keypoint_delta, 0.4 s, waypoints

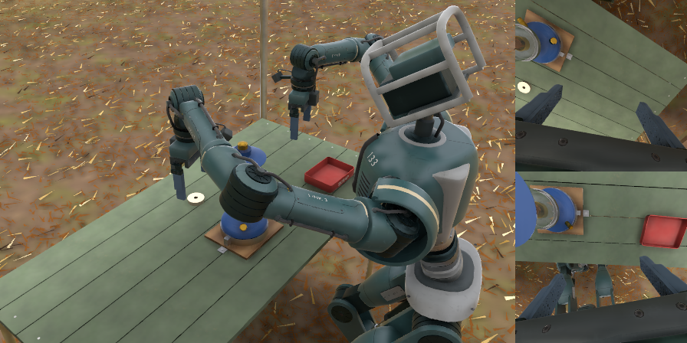R 125 682 1252, 0 100 0, 37 0 93, 110. L -153 664 950, 0 100 0, -37 0 -93, 110. Base. Camera 1015, 0 56 83, 100 0 0

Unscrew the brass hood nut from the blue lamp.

R497497499513500538488500462 L500500500478500512522500489 B500500500
